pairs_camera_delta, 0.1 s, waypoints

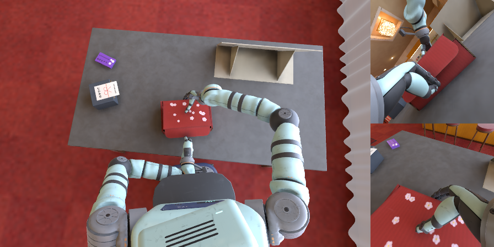R 3 -90 1058, -53 57 62, -5 -76 65, 73, tips 12 -2 105, 18 82 105, 4 85 105. L 15 80 1071, -2 -35 94, 7 93 35, 0, tips 11 -37 101, 20 -39 105, 3 -38 104. Base. Camera 1886, -2 -21 -98

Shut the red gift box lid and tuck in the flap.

R: position x=-1 y=-4 z=-4 rotation rx=-8.9 ry=+0.8 rz=+0.0 grip=-16 thumb thumb_x=+0 thumb_y=+0 thumb_z=+0 index index_x=+0 index_y=-2 index_z=+0 middle middle_x=+0 middle_y=-8 middle_z=+1 | L: position x=-2 y=-20 z=-19 rotation rx=-2.3 ry=+0.1 rz=+0.2 grip=+1 thumb thumb_x=-2 thumb_y=+1 thumb_z=+0 index index_x=+2 index_y=-3 index_z=+1 middle middle_x=+0 middle_y=-4 middle_z=+1 | base forward=+0 left=+0 turn_left=+0.0
